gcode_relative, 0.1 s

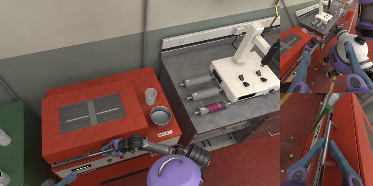R 484 -149 149, 71 41 -57, 67 -66 35, 11. L 356 78 592, -37 -80 -47, -90 18 40, 100. Camera 144 120 1314, 25 -50 -83, -88 -47 2

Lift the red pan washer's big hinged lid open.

T1 G91 G1 X5.1 Y-5.5 Z23.0 A-0.8 B-1.6 C0.4 S0.0
